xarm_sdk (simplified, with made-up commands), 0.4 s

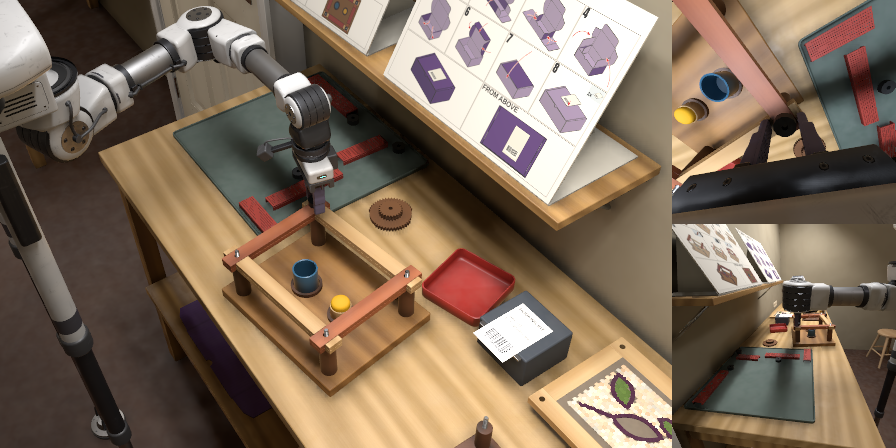R 613 -267 939, 0 1 -100, 24 97 1, 37. Base. Camera 49 -1279 2018, 37 61 -70, 83 -55 -4
arm.set_servo_cartesian([613.0, -267.0, 939.2, 179.6, 0.1, 166.0])
arm.set_gripper_position(283)
base.move(0.0, 0.0, 0.0)

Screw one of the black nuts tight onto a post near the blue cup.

arm.set_servo_cartesian([612.9, -266.9, 939.1, 179.7, 0.0, 219.0])
base.move(-0.2, 0.0, 0.0)
